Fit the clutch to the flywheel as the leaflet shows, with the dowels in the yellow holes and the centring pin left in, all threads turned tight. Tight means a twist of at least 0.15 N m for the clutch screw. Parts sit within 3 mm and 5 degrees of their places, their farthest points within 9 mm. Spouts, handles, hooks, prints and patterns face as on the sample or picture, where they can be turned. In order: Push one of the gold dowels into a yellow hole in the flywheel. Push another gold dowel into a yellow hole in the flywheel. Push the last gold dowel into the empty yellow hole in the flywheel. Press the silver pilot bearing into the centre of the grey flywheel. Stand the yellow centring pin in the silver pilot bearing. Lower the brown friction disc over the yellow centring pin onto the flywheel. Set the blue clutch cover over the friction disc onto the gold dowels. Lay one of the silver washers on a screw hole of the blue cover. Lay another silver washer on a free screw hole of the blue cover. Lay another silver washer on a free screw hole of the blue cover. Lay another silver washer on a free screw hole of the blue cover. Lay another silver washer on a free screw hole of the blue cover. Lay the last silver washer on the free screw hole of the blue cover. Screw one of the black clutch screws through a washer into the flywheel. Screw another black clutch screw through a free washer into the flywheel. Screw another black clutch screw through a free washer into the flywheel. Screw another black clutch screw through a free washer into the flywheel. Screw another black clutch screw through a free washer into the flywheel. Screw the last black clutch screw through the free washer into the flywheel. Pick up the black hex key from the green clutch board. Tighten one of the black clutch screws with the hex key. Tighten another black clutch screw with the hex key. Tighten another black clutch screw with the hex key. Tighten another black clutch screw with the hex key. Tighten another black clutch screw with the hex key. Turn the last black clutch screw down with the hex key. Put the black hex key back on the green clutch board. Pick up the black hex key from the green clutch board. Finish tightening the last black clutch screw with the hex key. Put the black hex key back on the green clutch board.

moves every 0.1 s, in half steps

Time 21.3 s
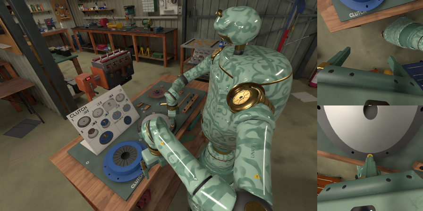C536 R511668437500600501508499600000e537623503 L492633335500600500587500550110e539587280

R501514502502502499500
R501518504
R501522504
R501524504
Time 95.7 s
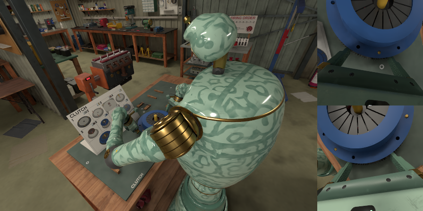C536 R512674461461589477449500586110e605624470 L457673429542587525552500414110e448624344

R488482489 L516486510506500495500
R491484492495500507500 L512488508505500496500
R494484492 L511488507
R495484494497500505500 L508488506
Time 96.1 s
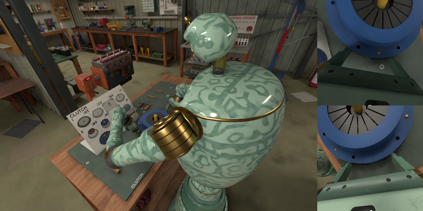C536 R512675461460589477449500586110e605624470 L457673429542587525552500414110e448624344

R496484495 L507488505
R497484497 L503490503
R499484498 L501490502503500497500
R500486500 L500492500
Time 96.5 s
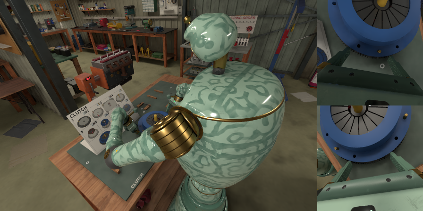C536 R512674462460588476449500586110e606623470 L456673429542587525552500414110e448624344

R501494502500500503500 L497494500503498500500
R508504506 L492500496
R512504508 L489506493500500500500
hold
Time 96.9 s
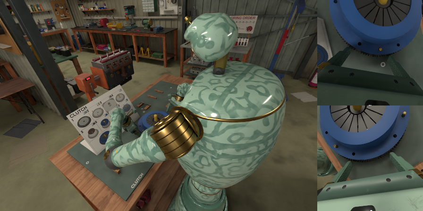C536 R514674463459588476449499586110e608622470 L455674428542587526552500414110e448624343

R503500500 L497500497
hold
hold
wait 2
R500496497 L502496499
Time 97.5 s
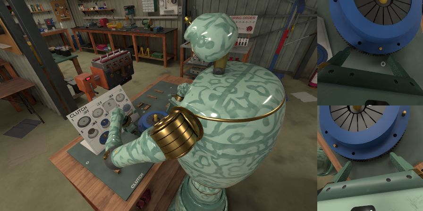C536 R514675463459588476449500586110e608622470 L455674428542587526552500415110e448624343

hold
hold
L500498500
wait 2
R501480502502500499500 L497482497498498501460
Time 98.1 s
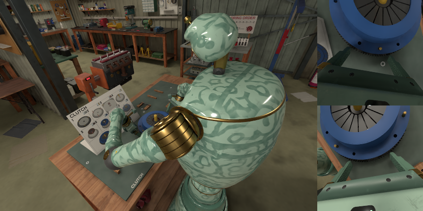C536 R514674463459588476449500586110e608622470 L455674428542587526552500415110e447624343

R505460503502502496500 L491464492498496501460
R523444512504508492500 L471464478497490505460
R542434525507512486500 L454472461495484510460
R554430533510516481500 L438480445493480511472
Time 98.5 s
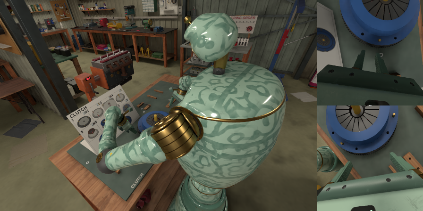C536 R520661467465592483455500589110e611615475 L447666422535590527560501420024e443620337

R561432535510518478500 L429488434489476512500
R565434537509520477500 L428492430489474512500
R569436541509520477500 L428494427489474512500
R569438541508520475500 L430498426488474510500
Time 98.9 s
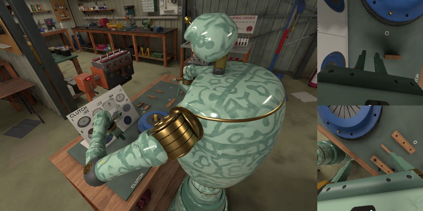C536 R533648474477597493467499594110e617599480 L432665408523594525573501432025e438615324

R568440540507520474500 L430502426485474510500
R565448537507520474500 L427502428485474510500
R560454533506518476500 L424502431485474510500
R545466525503512482500 L422500435485474510500
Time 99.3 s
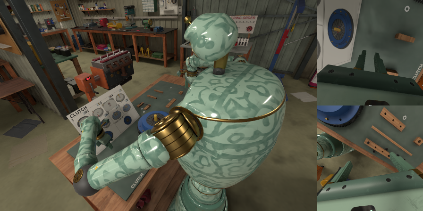C536 R547636482494600500482499598110e621588481 L416665392511598518585500448025e436610314

R533478517501508486500 L417498439486474509500
R516490507 L412498448485474507500
R504496502 L411500457484476506500
R501500502500502500500 L419516469487478506500
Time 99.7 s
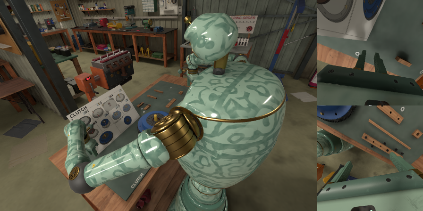C536 R551633484500600501485500599110e622586481 L395666380503600507595499468025e434606315

L429530478488482505500
R500498500500500500500 L449532486491488505500
L466524494495492504500
R502500499 L485512497497496503500
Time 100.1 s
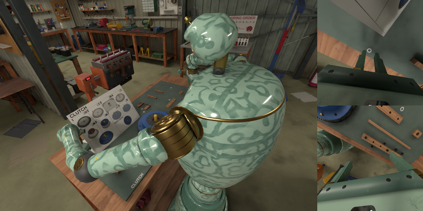C536 R551633484500600501486500599110e622586481 L385672377501600502597499476025e434607323

R502500499
hold
L501500502
L500502500
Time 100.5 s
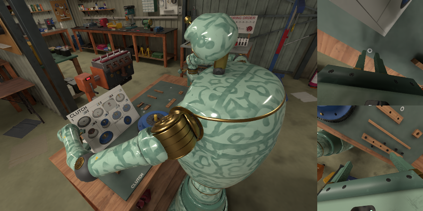C536 R551633484500600501486500599110e622586481 L384672377500600502597500476025e434607324

L498514501
L498524501
L500528500
L500526500
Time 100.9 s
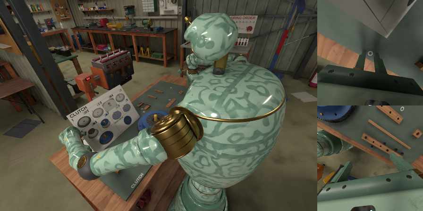C536 R551633484500600500486500599110e622586481 L384677377500600502597500476025e435609326

L500518500
L500510500
hold
hold
hold
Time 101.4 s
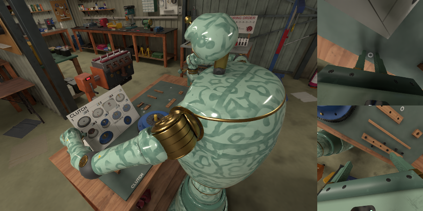C536 R551633484500600500486500599110e622586481 L384679377500600502597500476025e435609327

L502504499500500500486
hold
hold
hold
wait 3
